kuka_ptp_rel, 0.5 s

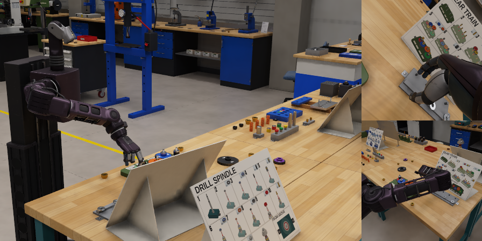R joints 104 50 -119 108 -126 58 -99, 550 -198 977, 0 1 -100, 99 -14 0, 42, tips 13 12 104, 20 66 105, 5 67 105, -8 33 55, -18 33 50. Torso joints 689. Base. Camera 1416 -1662 1671, -40 87 -29, 91 42 2

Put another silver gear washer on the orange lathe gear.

PTP_REL {A1 -2.59, A2 9.55, A3 -1.42, A4 -8.27, A5 0.94, A6 -7.25, A7 -9.82}
GRIP(42.0)
